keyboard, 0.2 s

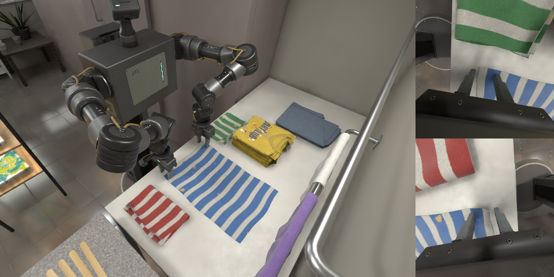R -152 816 572, 3 100 -3, -77 4 64, 43. L 10 816 761, 4 100 -3, 77 -5 -64, 42. Base. Camera 1649, 3 72 70, 100 -4 0

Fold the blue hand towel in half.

R> d1 f1
